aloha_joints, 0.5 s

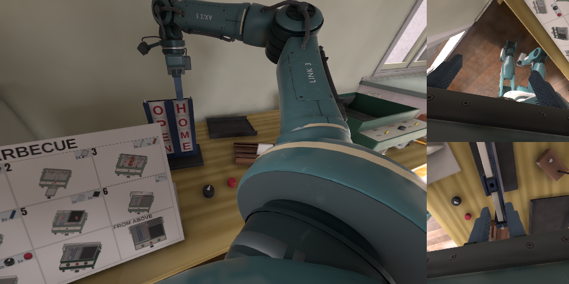R joints -37 134 46 76 -57 98 -34, 482 -364 1037, -1 0 -100, 80 -60 -1, 26. L joints 154 59 -110 107 -48 115 -128, 309 288 1110, 0 1 -100, 0 -100 -1, 110. Torso joints 248. Base. Head -50 36. Camera 86 -67 1192, 52 -62 -59, -77 -64 0
[2.694, 1.033, -1.915, 1.864, -0.838, 2.012, -2.242, 1.00, -0.647, 2.335, 0.809, 1.331, -0.993, 1.706, -0.598, 0.23, 0.248, 0.000, 0.000, 0.000, -0.873, 0.628]

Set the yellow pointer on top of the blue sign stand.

[2.695, 1.034, -1.915, 1.865, -0.838, 2.013, -2.242, 1.00, -0.583, 2.343, 0.814, 1.339, -0.965, 1.765, -0.579, 0.23, 0.248, 0.000, 0.000, 0.000, -0.871, 0.626]
